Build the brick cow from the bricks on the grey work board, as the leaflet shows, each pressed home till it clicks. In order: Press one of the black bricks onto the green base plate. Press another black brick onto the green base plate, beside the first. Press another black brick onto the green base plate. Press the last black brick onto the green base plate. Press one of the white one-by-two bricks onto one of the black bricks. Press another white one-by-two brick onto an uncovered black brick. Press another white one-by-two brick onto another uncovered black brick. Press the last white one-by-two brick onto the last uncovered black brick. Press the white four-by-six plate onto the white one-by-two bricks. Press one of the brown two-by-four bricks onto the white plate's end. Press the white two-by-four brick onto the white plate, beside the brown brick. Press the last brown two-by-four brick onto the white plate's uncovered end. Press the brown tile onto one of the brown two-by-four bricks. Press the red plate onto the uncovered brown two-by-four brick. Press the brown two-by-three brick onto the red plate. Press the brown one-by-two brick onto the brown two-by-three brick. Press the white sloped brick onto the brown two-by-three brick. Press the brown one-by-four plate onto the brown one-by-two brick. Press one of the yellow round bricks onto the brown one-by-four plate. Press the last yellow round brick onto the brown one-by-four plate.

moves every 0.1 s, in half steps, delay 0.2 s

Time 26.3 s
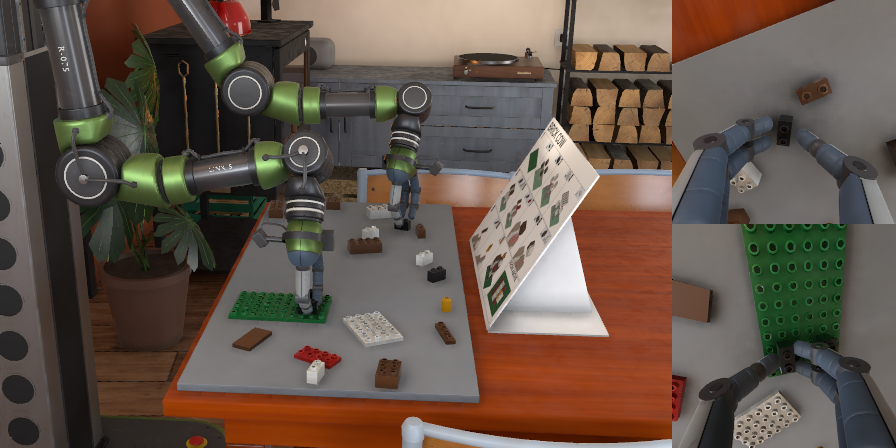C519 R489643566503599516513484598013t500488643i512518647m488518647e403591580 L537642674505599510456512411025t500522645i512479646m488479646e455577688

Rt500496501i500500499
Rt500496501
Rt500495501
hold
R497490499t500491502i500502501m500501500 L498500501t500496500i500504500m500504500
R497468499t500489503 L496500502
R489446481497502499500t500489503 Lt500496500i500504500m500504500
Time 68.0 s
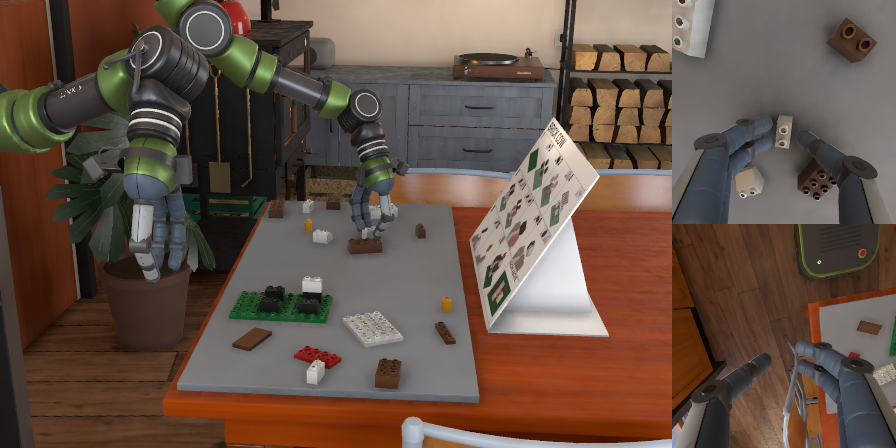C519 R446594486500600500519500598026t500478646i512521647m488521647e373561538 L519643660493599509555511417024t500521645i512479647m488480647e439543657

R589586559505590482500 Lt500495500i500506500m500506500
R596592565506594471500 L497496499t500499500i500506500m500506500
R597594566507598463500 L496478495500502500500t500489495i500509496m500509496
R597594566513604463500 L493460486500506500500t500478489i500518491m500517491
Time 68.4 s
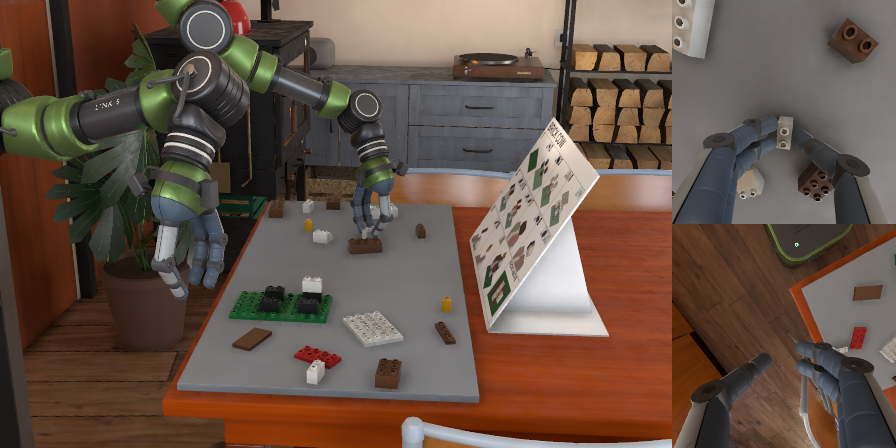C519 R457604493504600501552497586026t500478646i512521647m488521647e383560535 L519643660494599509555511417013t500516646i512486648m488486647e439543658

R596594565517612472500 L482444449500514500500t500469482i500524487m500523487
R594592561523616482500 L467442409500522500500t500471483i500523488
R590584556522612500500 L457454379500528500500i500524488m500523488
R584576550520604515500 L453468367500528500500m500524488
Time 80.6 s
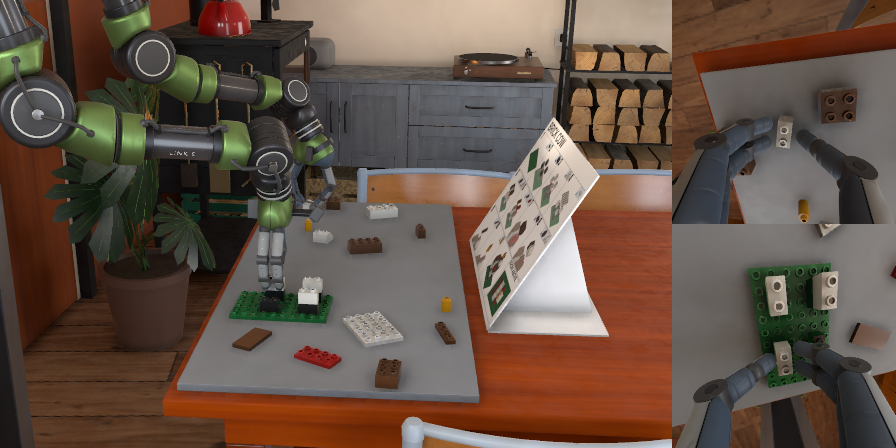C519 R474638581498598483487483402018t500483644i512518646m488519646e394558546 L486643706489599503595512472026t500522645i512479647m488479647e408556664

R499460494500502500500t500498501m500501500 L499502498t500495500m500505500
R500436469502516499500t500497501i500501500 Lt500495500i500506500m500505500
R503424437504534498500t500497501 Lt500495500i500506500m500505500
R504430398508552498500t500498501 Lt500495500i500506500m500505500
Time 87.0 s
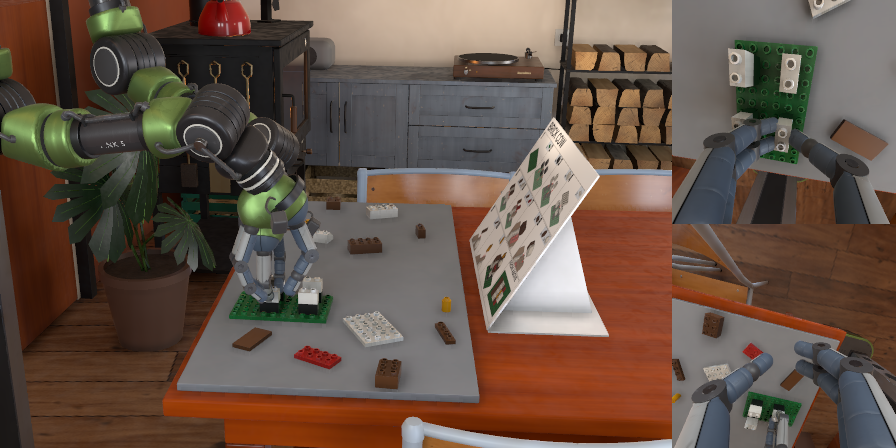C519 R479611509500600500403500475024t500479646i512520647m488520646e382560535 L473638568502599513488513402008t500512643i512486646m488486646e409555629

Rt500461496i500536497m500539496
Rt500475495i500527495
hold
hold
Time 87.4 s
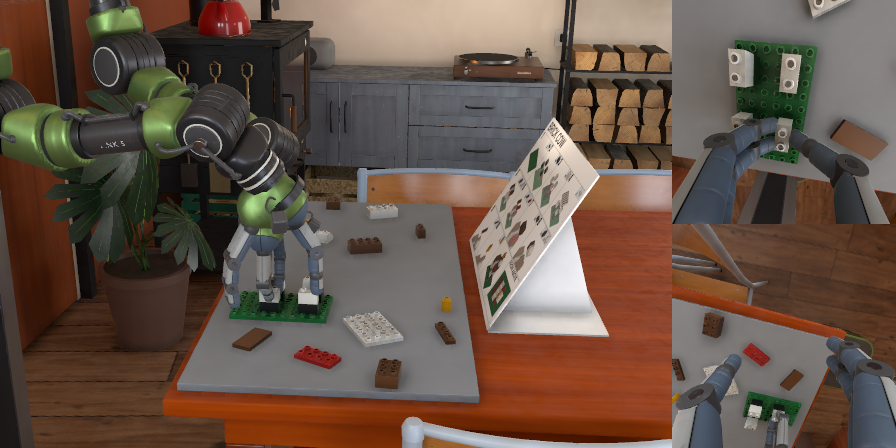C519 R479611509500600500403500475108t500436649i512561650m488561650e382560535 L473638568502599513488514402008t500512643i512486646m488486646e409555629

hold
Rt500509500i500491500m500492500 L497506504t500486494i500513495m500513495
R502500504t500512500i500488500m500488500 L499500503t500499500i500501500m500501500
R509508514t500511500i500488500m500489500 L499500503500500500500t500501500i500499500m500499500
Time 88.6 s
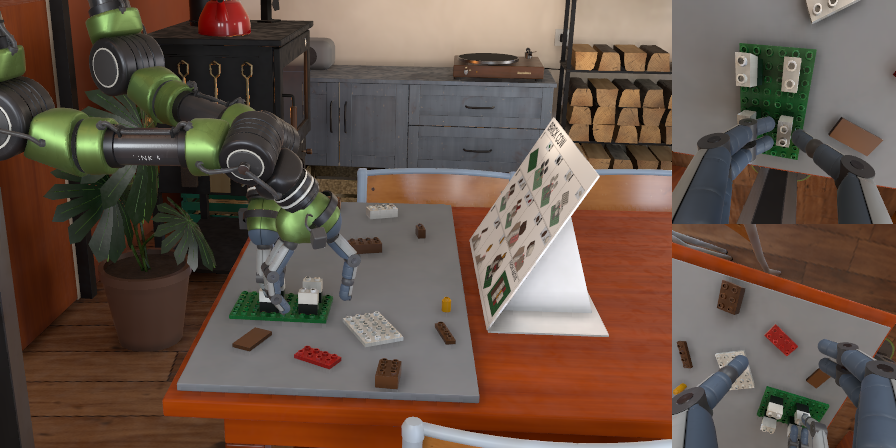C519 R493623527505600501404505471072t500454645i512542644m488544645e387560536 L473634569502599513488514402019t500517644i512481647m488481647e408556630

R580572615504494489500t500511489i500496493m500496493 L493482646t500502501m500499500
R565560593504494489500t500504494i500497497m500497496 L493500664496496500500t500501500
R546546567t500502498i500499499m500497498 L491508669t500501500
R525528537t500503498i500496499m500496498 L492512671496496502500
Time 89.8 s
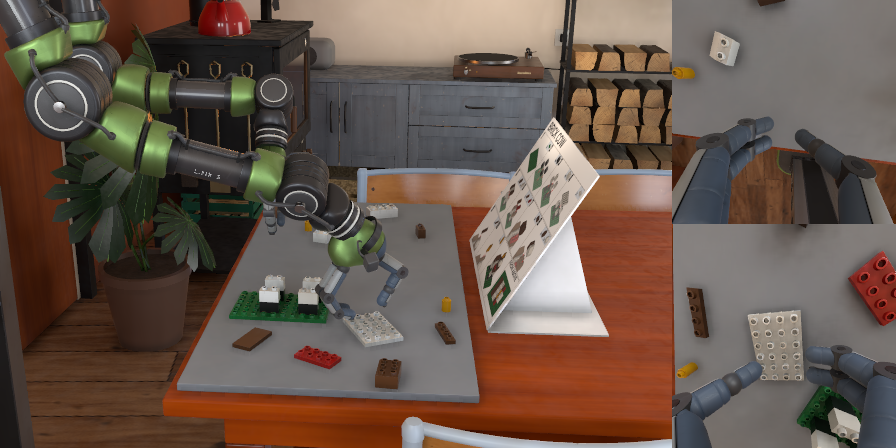C519 R511640552513599504407513467041t500470630i512529631m488529631e408554540 L471632639501600506492506400023t500521646i512480647m488480647e386561648

L493512673498498501500
L493512673498498501500
L492512671498498501500
L493512668498498501500
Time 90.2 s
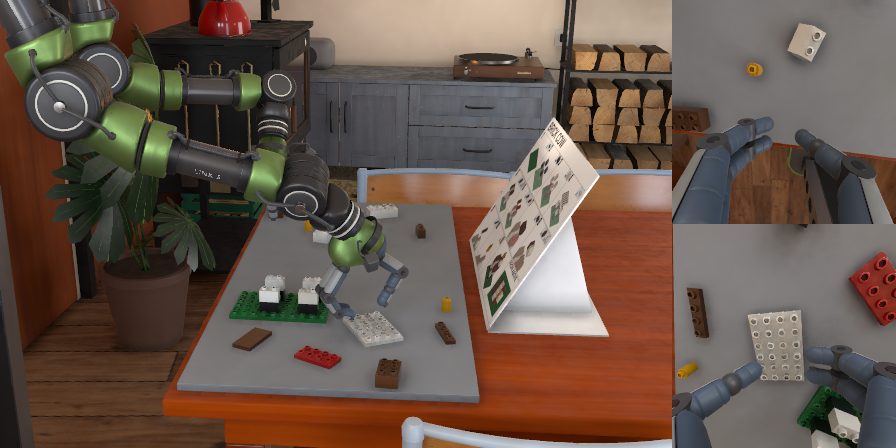C519 R511640552513599504407513467041t500470630i512529631m488529631e408554540 L470634666501600504494504400023t500521646i512480647m488480647e390561650

L493512659498498501500
L496512629499498503500
L496512593
L497508553501498502500
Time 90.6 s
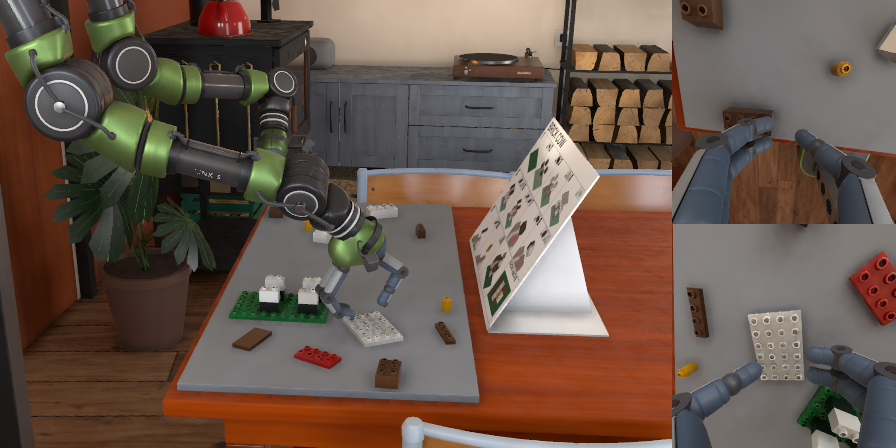C519 R511640552513599504407513467041t500470630i512529631m488529631e408554540 L469637692501600501495502400023t500521646i512480647m488480647e400559659

hold
hold
hold
hold
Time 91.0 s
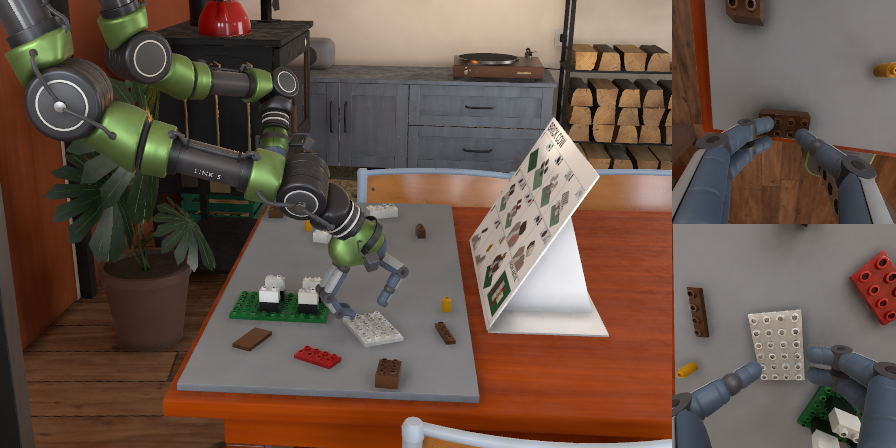C519 R512640552513599504407513467041t500470630i512529631m488529631e408554540 L469638701500600501496501400023t500521646i512480647m488480647e405557665

hold
hold
R499500498 L498498496
hold
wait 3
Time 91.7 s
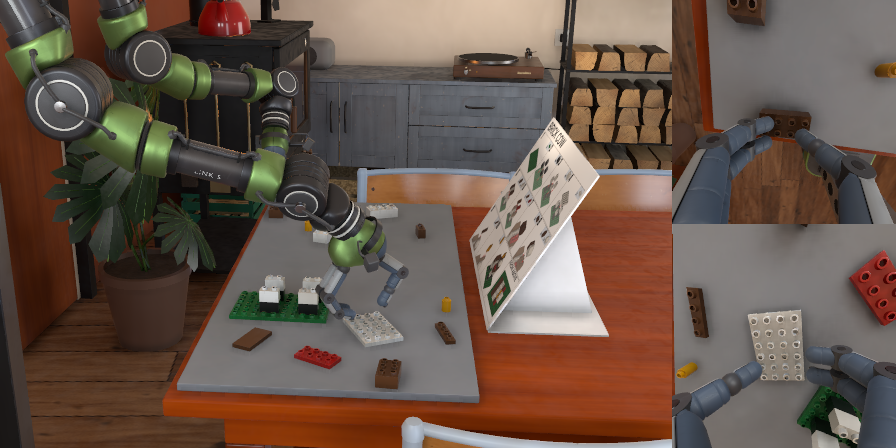C519 R512641552513599504407513467041t500470630i512529631m488529631e408554540 L468638701500600502496502400023t500521646i512480647m488480647e405557665

R496514497
R496530497500498500500
R496538497
R496536497
R496526497
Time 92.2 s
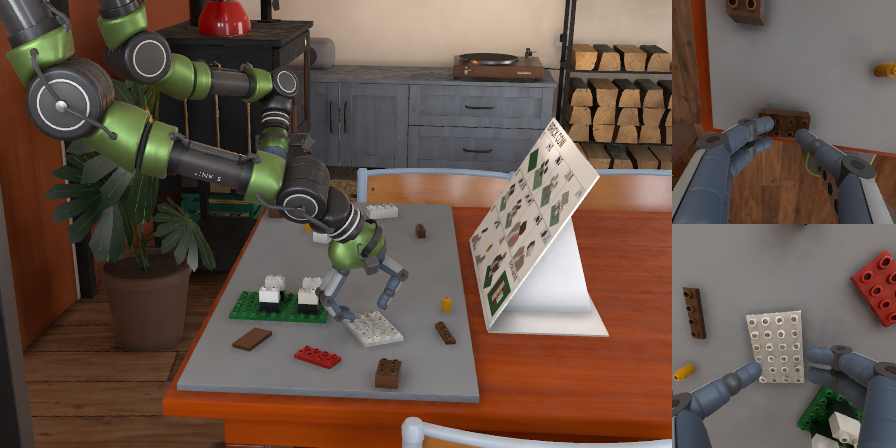C519 R511642552513599504407513467041t500470630i512529631m488529631e409554540 L468638701500600502496502400023t500521646i512480647m488480647e405557665

R497516499
R497508499
hold
hold
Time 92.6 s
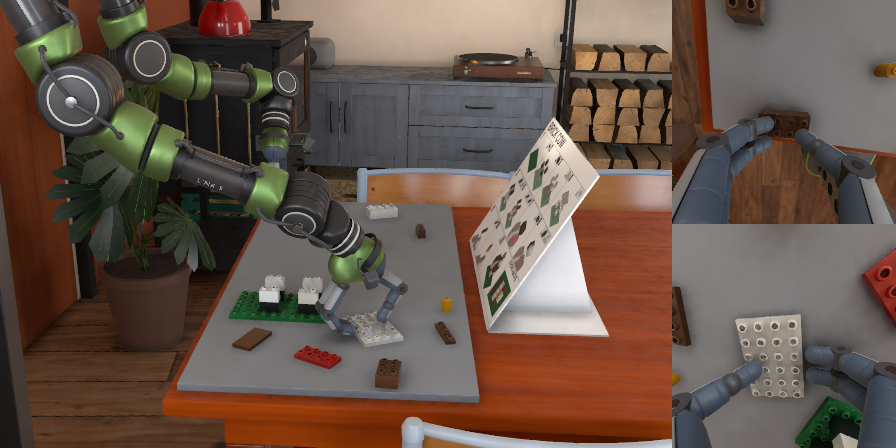C519 R511647552512599504407513466041t500470630i512529631m488529631e412553540 L469638701500600502496502400023t500521646i512480647m488480647e405557665

hold
Rt500504500i500496500m500495500
Rt500505500i500495500
Rt500505500i500495500m500494500
Rt500505500i500495500m500494500
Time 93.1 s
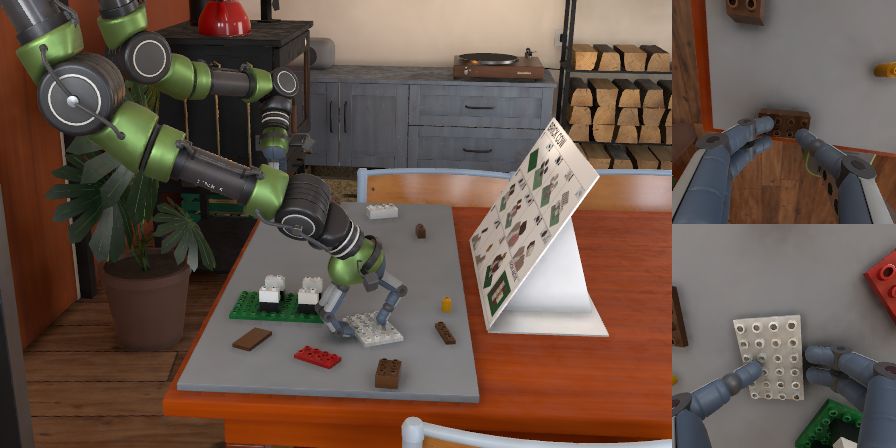C519 R511648552512599504407513466040t500471630i512528631m488528631e412553540 L468638701500600502496502400023t500521646i512480647m488480647e405557665

Rt500501500i500495500m500497500
Rt500503499i500499500m500498499
Rt500507496i500496498m500495497
Rt500512494i500493497m500493497
Rt500512493i500492496m500492496
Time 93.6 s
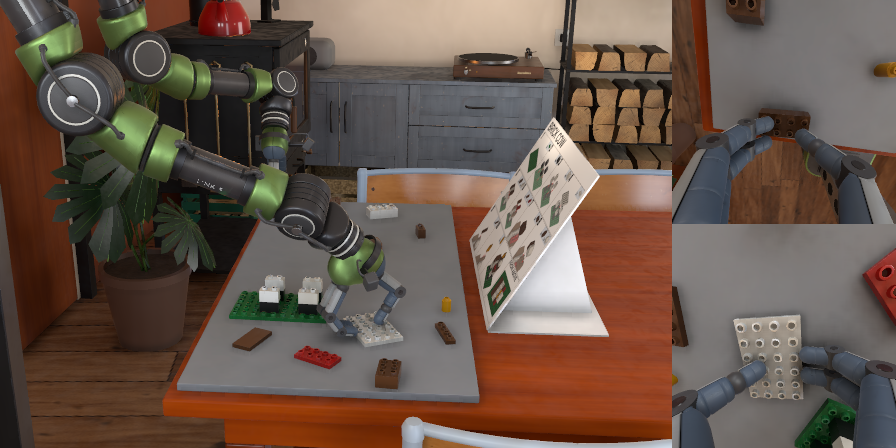C519 R511648552512599504407513466032t500474630i512523631m488523631e412553540 L468638701500600502496502400023t500521646i512480647m488480647e405557665

Rt500512494
hold
R497498499
R497496499
R497494499
R497490499
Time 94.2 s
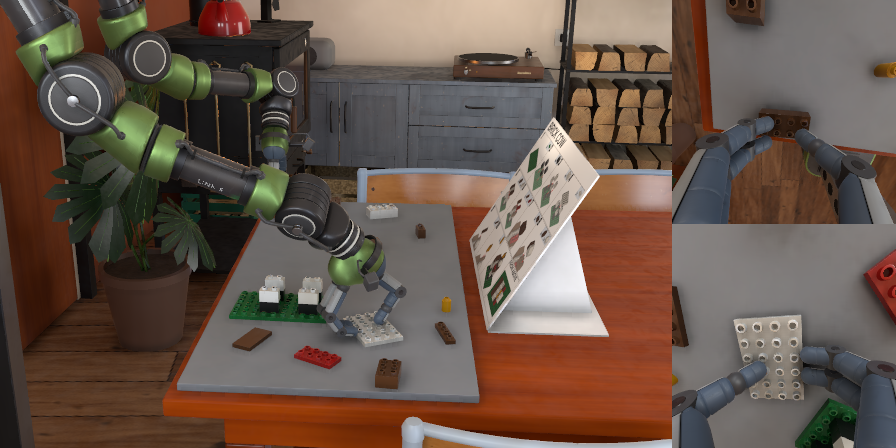C519 R511648552512599504407513466032t500474630i512524631m488524631e412553540 L468638701500600502496502400023t500521646i512480647m488480647e405557665

R496474500500496500500
R490454503500486500500
R471428514500458500500
R450412529500428500500
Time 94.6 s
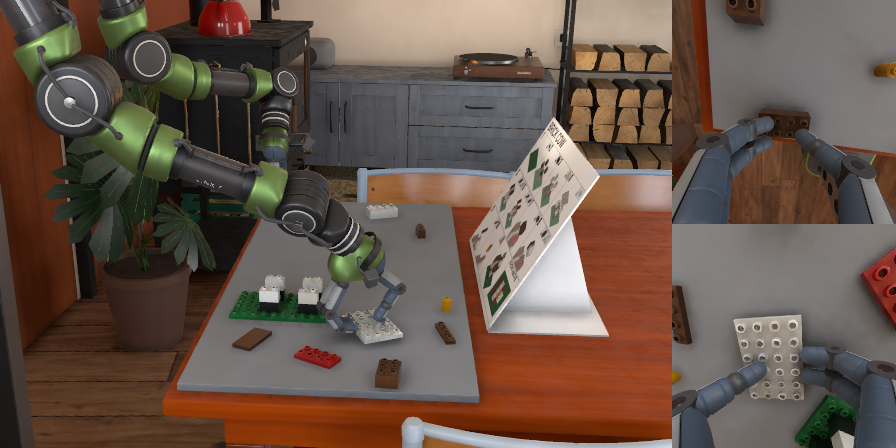C519 R511646552512599504407513465032t500475630i512524631m488524631e411553540 L469638701500600502496502400023t500521646i512480647m488480647e405557665

R416426547500402500500
R396452564502388499500
R380478574503382501500
R381492576503386501500
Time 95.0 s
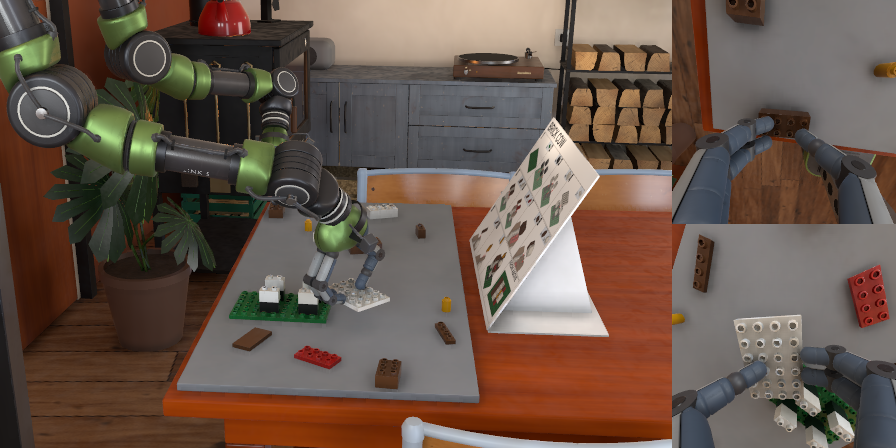C519 R503634557510599508426512434032t500475630i512524631m488524631e402556539 L468638701500600502496502400023t500521646i512480647m488480647e405557665

R399498562503406501500
R424502546503430501500
R453502527503458501500
hold
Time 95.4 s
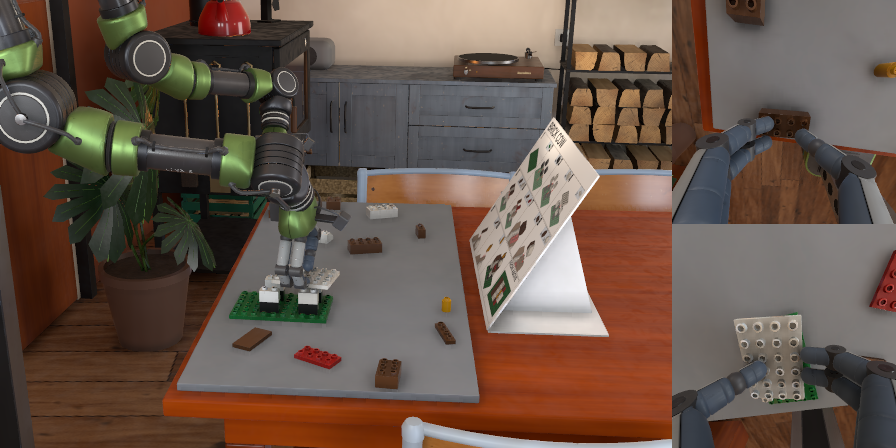C519 R485633568504599512474513404032t500475630i512524631m488524631e395558539 L468638701500600502496502400023t500521646i512480647m488480647e405557665

hold
hold
hold
R498504501498498501500
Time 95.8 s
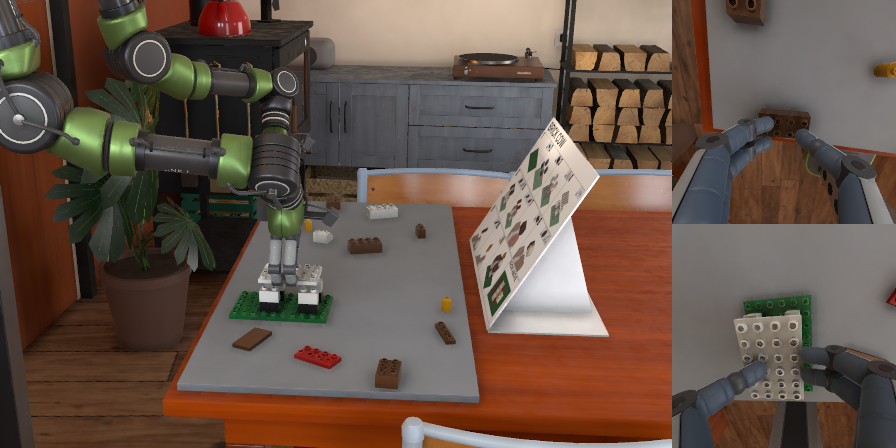C519 R481633570502599513487513402032t500475630i512524631m488524631e394559540 L469638701500600502496502400023t500521646i512480647m488480647e405557665

R498508501496496502500
R498512501
R497514499
R499514498
R499516498
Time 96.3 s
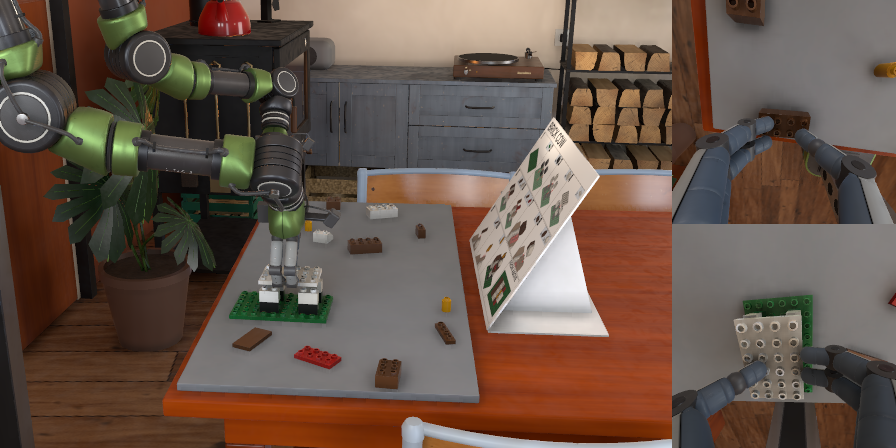C519 R481634571501599512489512401032t500475630i512524631m488524631e395558540 L468638701500600502496502400023t500521646i512480647m488480647e405557665

R496522497
R492530497
R489538496
R489540496
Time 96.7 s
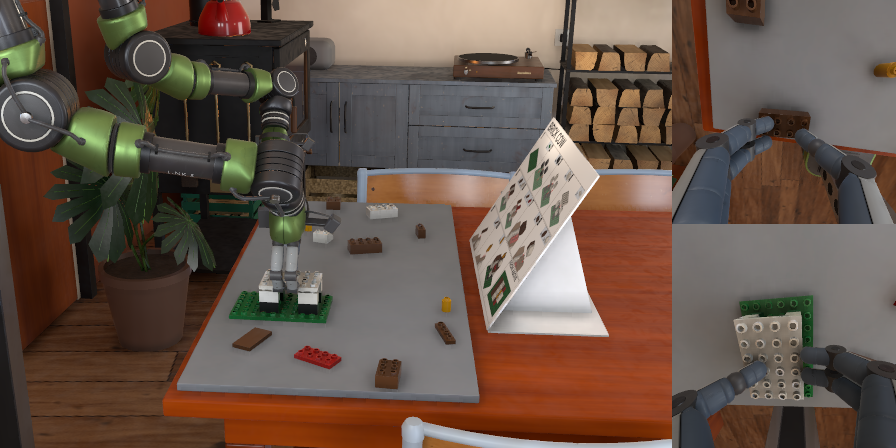C519 R481636571501599512489512401032t500475629i512524630m488524630e396558540 L468638701500600502496502400023t500521646i512480647m488480647e405557665

R489538496
hold
hold
hold
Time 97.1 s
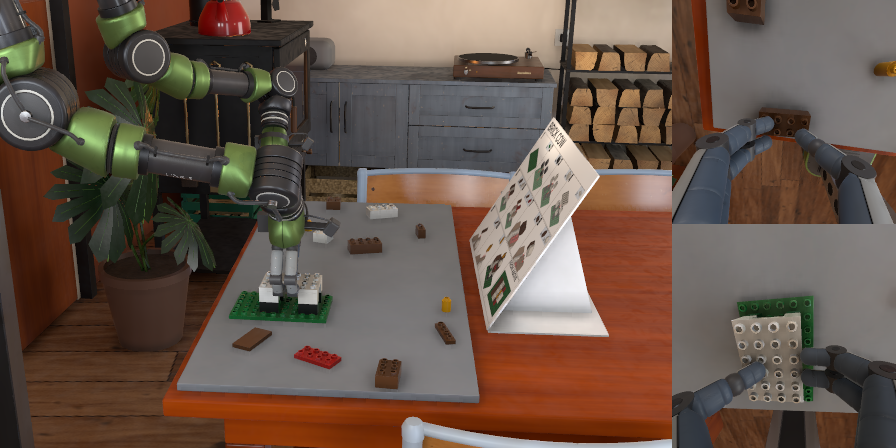C519 R481638571502599512489512401032t500474628i512523628m488523628e397558540 L468638701500600502496502400023t500521646i512480647m488480647e405557665

Lt500501500i500499500
Lt500508502i500492502m500492502
Lt500525505i500475504m500475504
Lt500542503i500460503m500462503
Lt500543498i500459498m500455498
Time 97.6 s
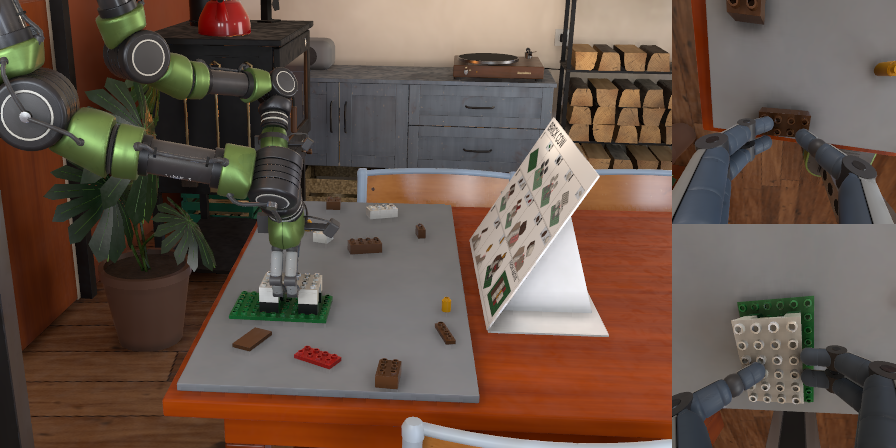C519 R481638571503599513489513401033t500474627i512524628m488523628e397558540 L468638701500600502496502400027t500523646i512479647m488479647e405557665

Lt500530495i500468495m500467495
Lt500516496m500482496
Lt500507498i500491498
hold
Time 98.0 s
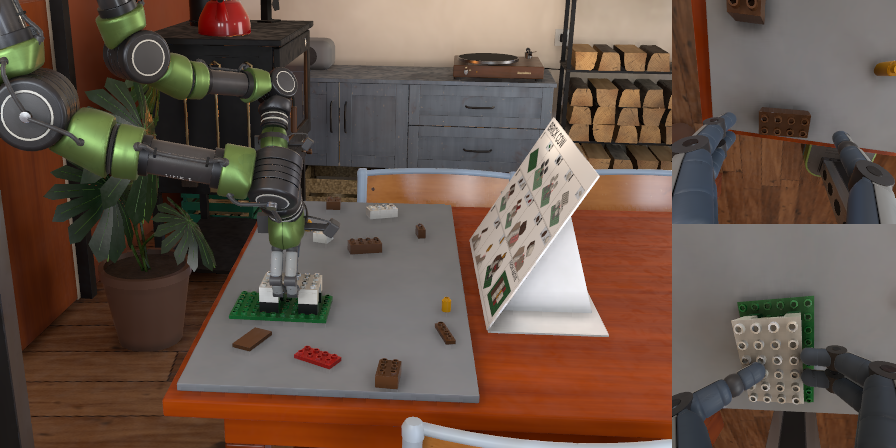C519 R481638571503599513489513401033t500474627i512524628m488523629e397558540 L468638701500600502496502400117t500568648i512435649m488433649e405557665

R489530496t500510497i500494499m500493499 Lt500496500i500504500m500504500
R494516496498500501500t500503499i500498500m500498500 Lt500488500i500512500m500512500
R498502496t500499500i500501500m500501500 L504500498500502500500
R499498498500500500500t500498501i500502500m500502500 Lt500490499i500510499m500510499
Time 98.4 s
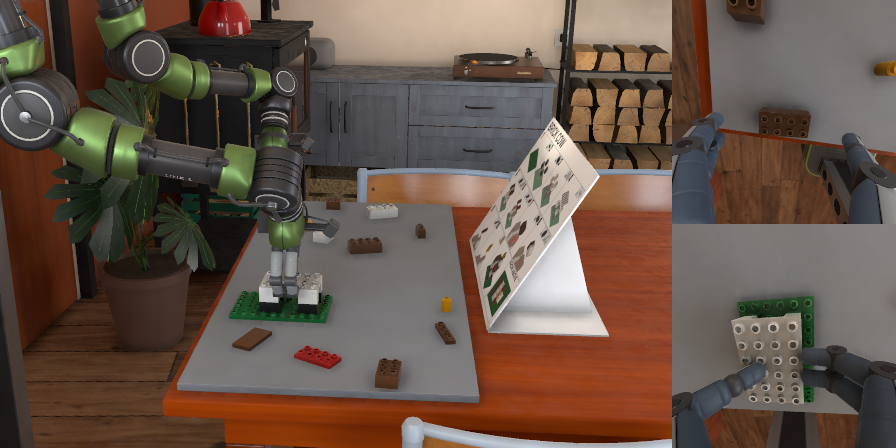C519 R481638571503599513489513401033t500473627i512524628m488523629e397558540 L468638701500600502496502400126t500572646i512429647m488429647e405557665

Rt500498501m500503500 L501498497t500490499i500510499m500510499
R499496498i500502500 Lt500489500i500511500m500511500
R497492499m500501500 Lt500488500i500512500m500512500
R497478499500498500500t500498501 Lt500499500i500501500m500501500
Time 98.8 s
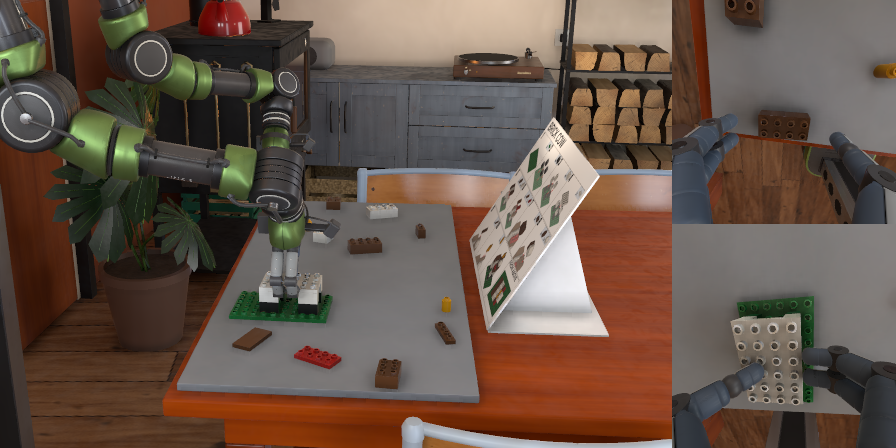C519 R481638570502599513489513401036t500472627i512525628m488525629e396558540 L469638701500600502495501400097t500558645i512444646m488444647e405557666

R496462497500492500500i500501500m500501500 Lt500491500i500507500m500507500
R494454492498462501500t500500501i500502501m500503501 Lt500497500i500503500m500503500
R491456486497428499500t500500502i500503502 Lt500495500i500505500m500505500
R486466480495398498500t500499502m500503502 Lt500494500i500505500m500505500
